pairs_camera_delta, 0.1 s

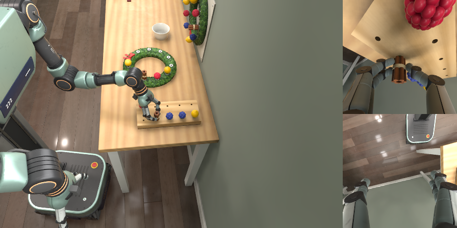R -278 247 667, -7 56 82, 8 -82 57, 126, tips 0 -75 146, 12 74 147, -12 74 147. L -79 6 1180, 38 73 57, 54 -68 50, 23, tips 0 21 146, 12 -19 147, -12 -20 147. Base. Camera 1048, 6 -56 -82

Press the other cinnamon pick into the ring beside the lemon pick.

R: position x=+0 y=+0 z=+0 rotation rx=+0.0 ry=+0.0 rz=+0.0 | L: position x=+0 y=+0 z=+0 grip=-16 thumb thumb_x=+0 thumb_y=+0 thumb_z=-1 index index_x=+0 index_y=+5 index_z=+0 middle middle_x=+0 middle_y=+0 middle_z=-1 | base forward=+0 left=+0 turn_left=+0.0
